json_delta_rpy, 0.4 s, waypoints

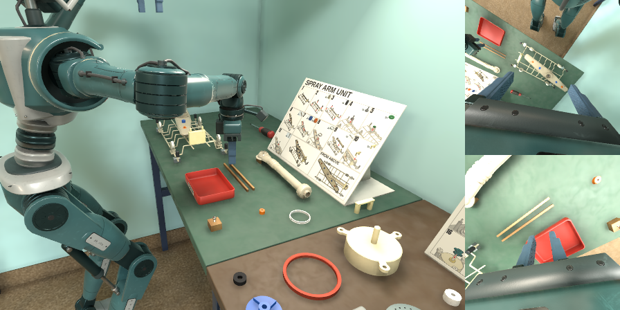R 378 -404 95, 0 0 -100, -62 -78 0, 28. L 351 -27 493, 0 2 -100, -1 100 2, 110. Base. Camera -128 -1009 466, 58 70 -42, 77 -64 0

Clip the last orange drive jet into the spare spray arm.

{"right": {"position": {"x": -18.3, "y": -96.0, "z": -23.2}, "rotation": {"roll": -0.1, "pitch": -0.1, "yaw": 0.0}}, "left": {"position": {"x": 0.1, "y": 0.0, "z": 0.0}}, "base": {"forward": 0.1, "left": 0.0, "turn_left": 0.0}}
